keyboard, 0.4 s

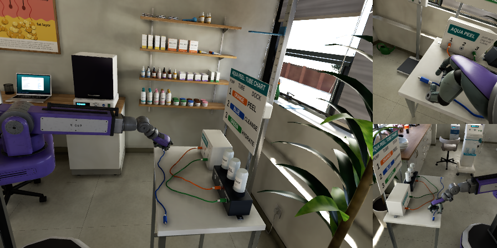R -77 611 1153, -4 91 40, 99 -1 12, 11, tips 17 27 104, 18 69 105, 7 36 86, -8 31 78, -18 32 71. Base. Camera 1523, 3 37 93, 100 -9 0

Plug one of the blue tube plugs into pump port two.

> d2 f15 w18 q1 j1
